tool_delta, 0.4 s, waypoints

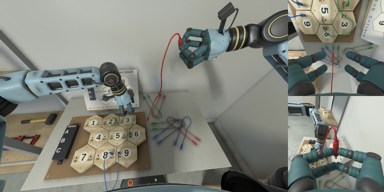R 108 140 325, -92 31 22, 12 -30 95, 5, tips 19 -10 107, 19 11 108, -19 5 107, -19 -5 107. L -71 416 288, 22 98 3, -9 -1 100, 39, tips 19 28 112, 19 -28 112, -19 -28 112, -19 28 112. Base. Head -5 48. Camera 669, 0 74 67, 100 0 0

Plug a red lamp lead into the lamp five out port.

R562494513500501500495t500507495i500488492m500491492r500509492 L500499500500500499501t500500500i500500500m500500500r500500499 B500500500
